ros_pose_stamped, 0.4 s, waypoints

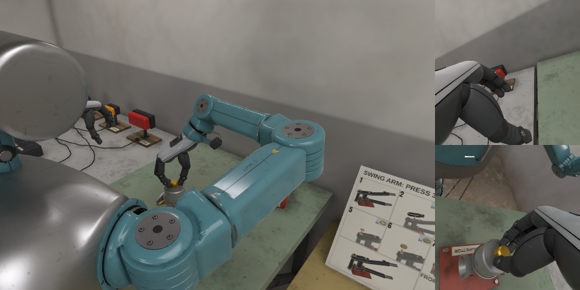R 457 -76 978, 0 -1 -100, -43 90 -1, 16, tips 15 32 124, 21 63 125, 4 64 125. L 554 200 1042, 22 -24 -94, -97 -13 -19, 70, tips 16 -4 124, 22 -89 125, 4 -89 125. Base. Camera -172 -392 1460, 84 26 -47, 30 -95 1
right_pose: {position: {x: 0.4572, y: -0.0764, z: 0.9776}, orientation: {x: -0.219, y: 0.976, z: -0.007, w: 0.001}}
right_gripper: {position: 0.0161}
right_thumb: {thumb_x: 0.0154, thumb_y: 0.0323, thumb_z: 0.1242}
right_index: {index_x: 0.0214, index_y: 0.0631, index_z: 0.1250}
right_middle: {middle_x: 0.0044, middle_y: 0.0637, middle_z: 0.1251}
left_pose: {position: {x: 0.5543, y: 0.1999, z: 1.0423}, orientation: {x: 0.733, y: -0.659, z: 0.165, w: 0.016}}
left_gripper: {position: 0.0700}
left_thumb: {thumb_x: 0.0157, thumb_y: -0.0039, thumb_z: 0.1244}
left_index: {index_x: 0.0216, index_y: -0.0887, index_z: 0.1253}
left_middle: {middle_x: 0.0041, middle_y: -0.0893, middle_z: 0.1253}
base: {forward: 0.0000, left: 0.0000, turn_left: 0.000}

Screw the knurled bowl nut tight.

right_pose: {position: {x: 0.4572, y: -0.0751, z: 0.9776}, orientation: {x: 0.158, y: 0.987, z: -0.004, w: 0.004}}
right_gripper: {position: 0.0013}
right_thumb: {thumb_x: 0.0171, thumb_y: 0.0479, thumb_z: 0.1195}
right_index: {index_x: 0.0206, index_y: 0.0542, index_z: 0.1223}
right_middle: {middle_x: 0.0047, middle_y: 0.0569, middle_z: 0.1225}
left_pose: {position: {x: 0.5545, y: 0.2001, z: 1.0422}, orientation: {x: 0.734, y: -0.659, z: 0.165, w: 0.016}}
left_thumb: {thumb_x: 0.0157, thumb_y: -0.0034, thumb_z: 0.1244}
left_index: {index_x: 0.0215, index_y: -0.0889, index_z: 0.1253}
left_middle: {middle_x: 0.0042, middle_y: -0.0897, middle_z: 0.1253}
base: {forward: 0.0000, left: 0.0001, turn_left: 0.000}
